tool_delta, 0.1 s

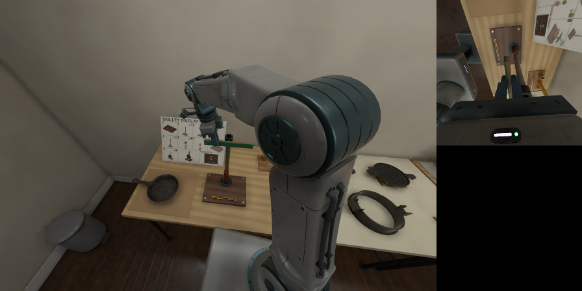R -8 416 428, 23 97 -2, 11 0 99, 9. Base. Camera 792, 0 71 70, 100 0 0

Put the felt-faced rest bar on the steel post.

R502500506500500500491 B500500500
